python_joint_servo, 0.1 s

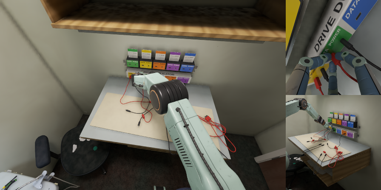R joints -29 65 58 -82 25 -83, 760 327 916, 79 0 -61, -61 -2 -79, 11, tips 0 -14 147, 13 5 147, -12 5 147. Torso joints 306. Base. Head 8 50. Camera 45 221 1555, 64 9 -76, 14 -99 0
arm.servo_j([-0.511, 1.132, 1.004, -1.431, 0.431, -1.448])
arm.gripper.move(0.011)
arm.move_thumb(0.000, -0.014, 0.147)
arm.move_index(0.013, 0.005, 0.147)
arm.move_middle(-0.012, 0.005, 0.147)
torso.move(0.306)
base.move(0.000, 0.000, 0.000)
head.move(0.141, 0.871)

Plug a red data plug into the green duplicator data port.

arm.servo_j([-0.507, 1.148, 0.970, -1.398, 0.428, -1.489])
arm.gripper.move(0.025)
arm.move_thumb(0.000, -0.016, 0.148)
arm.move_index(-0.023, -0.001, 0.125)
arm.move_middle(0.023, -0.001, 0.124)
